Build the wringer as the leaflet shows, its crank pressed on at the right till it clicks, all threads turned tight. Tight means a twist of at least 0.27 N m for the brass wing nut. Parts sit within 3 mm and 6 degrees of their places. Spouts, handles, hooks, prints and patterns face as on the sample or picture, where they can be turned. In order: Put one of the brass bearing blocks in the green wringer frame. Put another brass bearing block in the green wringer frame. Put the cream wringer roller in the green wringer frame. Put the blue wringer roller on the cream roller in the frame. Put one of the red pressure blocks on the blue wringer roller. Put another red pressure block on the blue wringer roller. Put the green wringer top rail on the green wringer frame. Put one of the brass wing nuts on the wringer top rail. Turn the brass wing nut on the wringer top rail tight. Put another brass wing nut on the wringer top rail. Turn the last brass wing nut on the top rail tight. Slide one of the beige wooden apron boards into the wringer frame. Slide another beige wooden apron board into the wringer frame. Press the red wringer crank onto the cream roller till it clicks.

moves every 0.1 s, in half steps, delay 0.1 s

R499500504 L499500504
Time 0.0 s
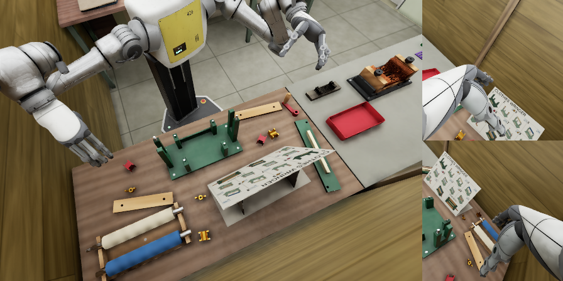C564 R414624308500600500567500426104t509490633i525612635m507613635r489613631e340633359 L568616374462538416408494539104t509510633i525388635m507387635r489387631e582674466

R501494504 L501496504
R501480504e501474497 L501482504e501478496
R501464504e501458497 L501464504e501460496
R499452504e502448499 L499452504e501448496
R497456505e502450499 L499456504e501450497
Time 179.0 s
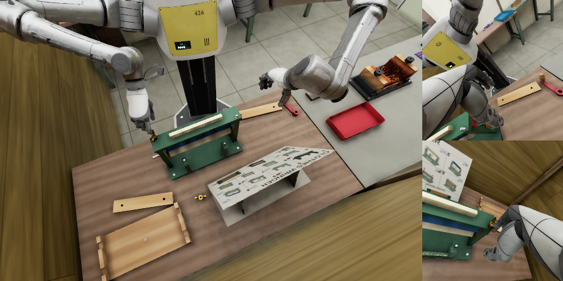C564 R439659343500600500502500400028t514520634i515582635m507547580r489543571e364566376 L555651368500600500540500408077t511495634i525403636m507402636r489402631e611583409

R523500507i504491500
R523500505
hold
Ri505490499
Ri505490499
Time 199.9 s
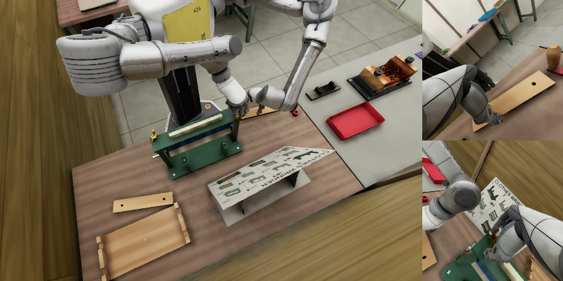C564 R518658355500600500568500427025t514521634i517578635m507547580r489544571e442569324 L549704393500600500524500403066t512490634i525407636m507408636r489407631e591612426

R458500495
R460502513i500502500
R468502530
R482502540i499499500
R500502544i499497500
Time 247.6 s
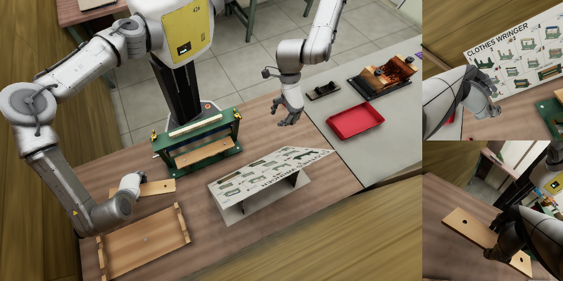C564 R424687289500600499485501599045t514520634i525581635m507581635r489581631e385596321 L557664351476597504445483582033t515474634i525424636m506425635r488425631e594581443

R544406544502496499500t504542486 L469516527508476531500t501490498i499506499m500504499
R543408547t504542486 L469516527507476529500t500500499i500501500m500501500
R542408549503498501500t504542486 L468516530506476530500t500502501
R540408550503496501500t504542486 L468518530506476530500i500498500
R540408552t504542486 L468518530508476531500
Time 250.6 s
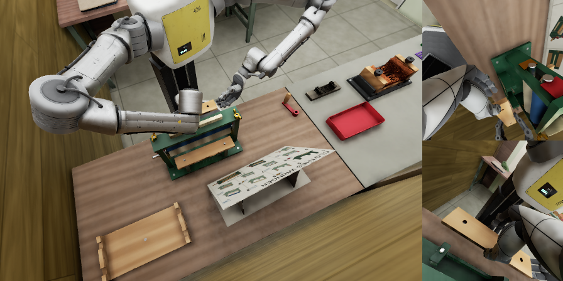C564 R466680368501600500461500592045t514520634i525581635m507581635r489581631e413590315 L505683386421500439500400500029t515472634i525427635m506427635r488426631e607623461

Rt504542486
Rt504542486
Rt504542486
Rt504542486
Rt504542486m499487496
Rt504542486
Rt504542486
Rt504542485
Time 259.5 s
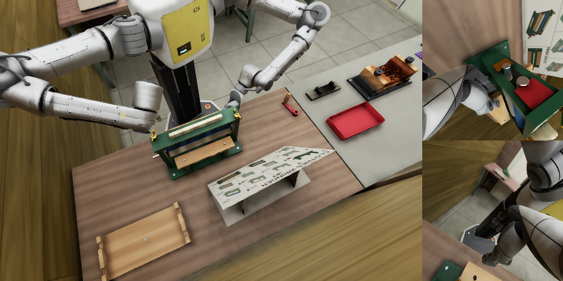C564 R439661359501600500461500592067t512509634i525593635m506592635r489593631e373585331 L502687366423492437497401516007t517461634i524437635m507439635r489441630e602637451

Lt505459479i494520491r500504499
Lt505459479i493518492m499512494r500506497
Lt505460479i497522490r500504498
L499502504501500502500t505460479m499512494r500503499
L499504504501498504500t505460479i495520491r500504499
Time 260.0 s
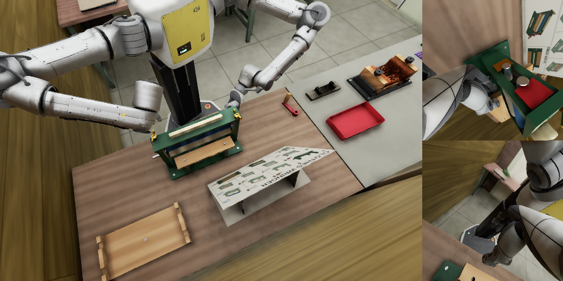C564 R439661359501600500461500592067t512509634i525593635m506592635r489593631e373585331 L502687366423492437497401516006t517461634i529439635m507439635r489438631e602637451

L499506503503498503500t505459478i492517492r500506498
Lt505459478r500507497
L499502503503500501500t505459478i495519491
L499504504503498503500t505459478i495520491r500505498
L499504504t506459478
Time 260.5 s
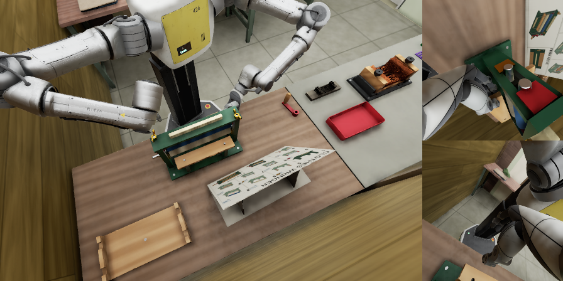C564 R439661359501600500461500592067t512509634i525593635m506592635r489593631e373585331 L502687366423492436499401513007t517461634i528439635m506439635r489439631e602637451

L499506504501498504500t506459478
L499506503t505460479i498522490r500503499
L499510503503500501500t505460479
L499512503t505460479i501523490r500501500
L499512503t505459478i503523489
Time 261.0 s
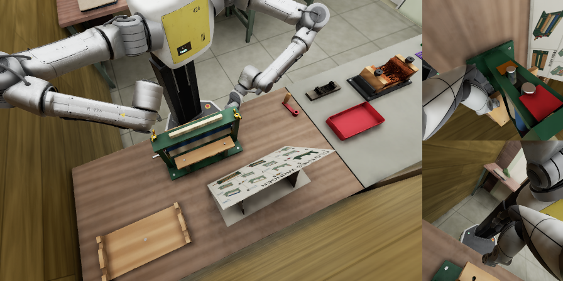C564 R439660360501600500461500592067t512509634i525593635m506592635r489593631e373585331 L502689366424492435500401512006t517461634i518438635m506440634r489442630e602638451

L497512505t505459478r500501500
Lt505460478
L499504504t504460479i501523490
L499502503t504460479r500502499
Lt504460479i499522490r500503499
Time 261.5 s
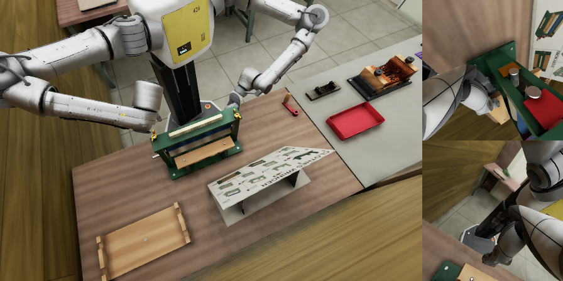C564 R439661359501600500461500592067t512509634i525593635m506592635r489593631e373585331 L502691366424493435500401511006t517461634i524438635m506439635r488440631e601639451

Lt504460479i496520491
Lt504459479i495518492
Lt504459479
Lt504459479i497520491
Lt504459479i495519492
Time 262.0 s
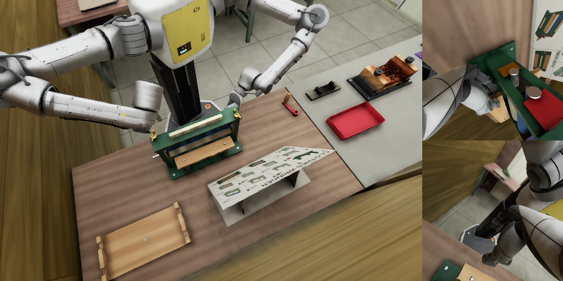C564 R439661359501600500461500592067t512509634i525593635m506592635r489593631e373585331 L502691366424493436500401511007t517462634i527439635m506439635r488440631e601639451

Lt504459478i496520491
Lt504459478
L499502503t504459479
L499504503t503466485i498517493m500509496r500503499
Lt501486496i500507498m500504499r500501500
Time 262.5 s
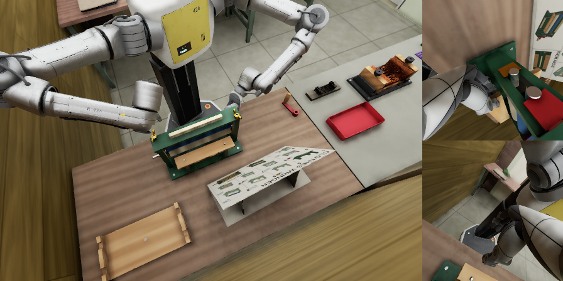C564 R439661359501600500461500592067t512509634i525593635m506592635r489593631e373585331 L502691366424493435500401511007t517461634i524438635m506439635r488440631e601639451

Lt500500499i500499500m499500500r500499500
L499502503t500500499m500499500
Lm500499500r500498500
Lt500499500i500499500m500498500
Lt500501500i500497500m500496500r500496501
Lt499505500i500493500m500492501r500492500
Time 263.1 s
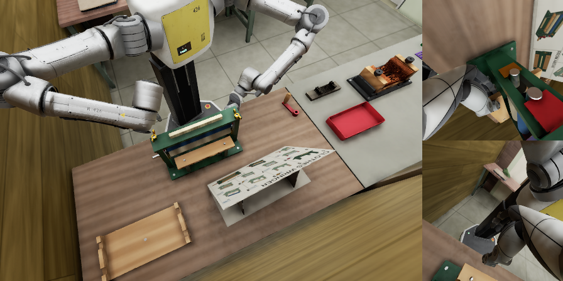C564 R439661359501600500461500592067t512509634i525593635m506592635r489593631e373585331 L502691366424492435500401511011t516465634i525436635m506438635r488440630e601639451

Lt499508500i500491500m500488501r500491500
Lt499505500i500494500m500488501r501488501
Li500498500m500490501r501488501
Lt500499500m500493501r501490501
Li500501500r500492501
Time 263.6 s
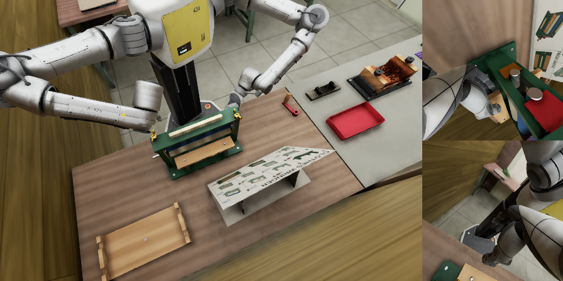C564 R439660360501600500461500592067t512509634i525593635m506592635r489593631e374585331 L502691366424493435500401511029t515471634i525428635m506424635r489426630e601639451

hold
Lm500499501r499497502
Lm501501501
Lr500499502
L496500501m500502500
L504500507m500503500r500500501
L513502513m499504500
L525504523r500502500
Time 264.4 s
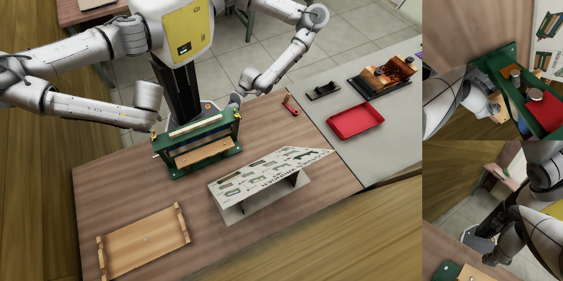C564 R439660360501600500461500592067t512509634i525593635m506592635r489593631e373585331 L503692367424493436500401511028t515470634i525428635m507424636r489424632e602638451

L533504531r500503499
L533504531r500503499
L525504525
L514502516
hold
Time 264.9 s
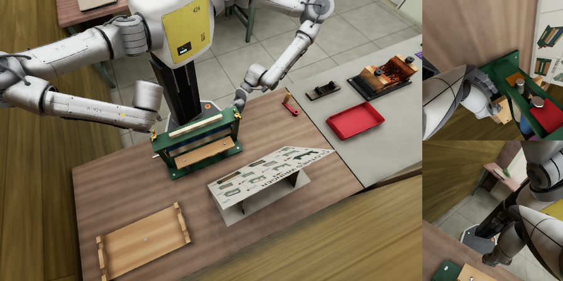C564 R439660360501600500461500592067t512509634i525593635m506592635r489593631e373585331 L510692373424492435500401511026t515470634i525428635m506428636r489427631e605631456

hold
hold
hold
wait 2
L497502503
hold
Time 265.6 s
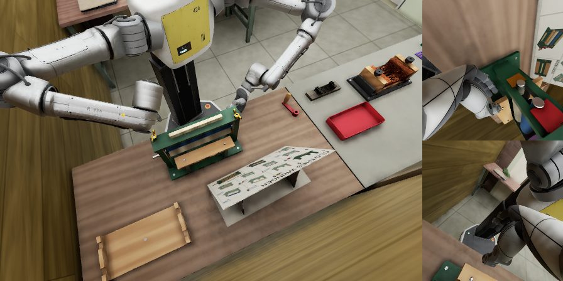C564 R439661359501600500461500592067t512509634i525593635m506592635r489593631e373585331 L511692373424492435500401511026t515470634i525428635m506428636r489428631e605629456

hold
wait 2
Rt499496501i500505501m500503500r500494499
Rt498489501i500512501m500509501r499475491
Rt498484499i501516499m500516500r499455467
Rt498486498i500510499m500516499r500461449
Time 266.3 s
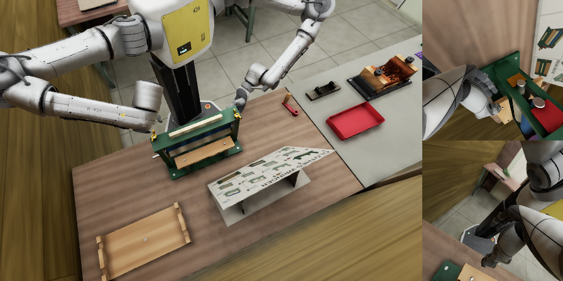C564 R439661359501600500461500592084t510501635i525602637m506599636r488573625e373585331 L511692373424492435500401511026t515470634i525428635m506428636r489428631e605630457

Ri500507499r501481458
Rr501496479
Rr501499493
Rr500500495
R506500504t501505501i500497501m500496501 L502498506
